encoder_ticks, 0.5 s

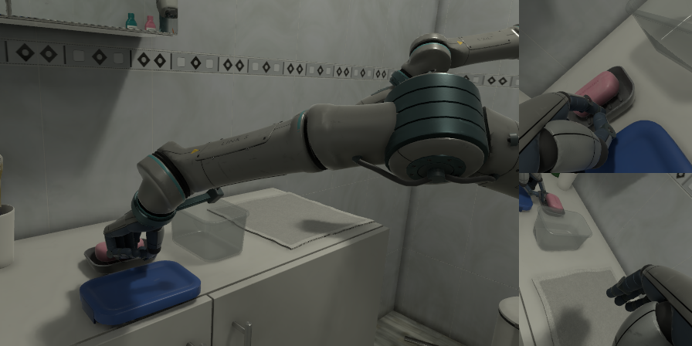R joints 152 29 53 109 100 56 -153, 499 0 1017, 0 0 -100, 90 44 0, 93, tips 15 -10 122, 21 103 119, 4 105 123, -13 105 119, -28 101 98. L joints 126 52 23 63 -27 -40 -14, 657 475 825, 0 0 -100, -99 10 0, 0, tips 32 -78 94, 29 -109 116, 5 -29 74, -8 -26 68, -19 -29 64. Torso joints 676. Camera 107 865 1167, 60 -76 -24, -77 -63 6
3774,2379,2651,3288,3189,2690,307,93,15,-10,122,21,103,119,4,105,123,-13,105,119,-28,101,98,3477,2641,2313,2767,1743,1592,1888,0,32,-78,94,29,-109,116,5,-29,74,-8,-26,68,-19,-29,64,676

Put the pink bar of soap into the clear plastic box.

3774,2379,2651,3287,3189,2690,306,93,15,-10,122,21,103,119,4,105,123,-13,105,119,-28,101,98,3526,2664,2309,2781,1747,1544,1870,0,32,-78,94,29,-108,116,5,-29,74,-9,-26,69,-19,-29,65,676
